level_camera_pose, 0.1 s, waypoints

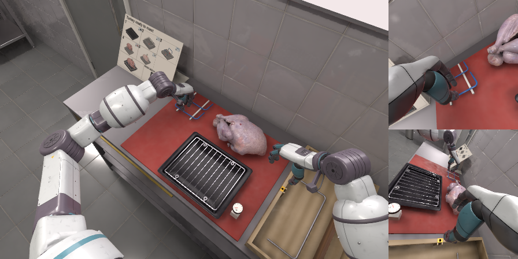R 326 782 354, 0 100 -1, -48 0 88, 77, tips 21 9 153, 30 107 155, 6 107 154. L -38 908 757, 1 100 0, -62 1 -78, 16, tips 21 -40 154, 30 -76 154, 6 -76 154. Base. Camera 986, 1 83 56, 100 -1 0
R582696338500600499452500588077t500500500i500500500m500500500 L491727439501600500438501422016t500500500i500500500m500500500 B500500500

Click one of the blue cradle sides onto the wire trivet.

R582696338500600499453501588077m500499500 L490730439501600500436501423015m500501501 B499500500
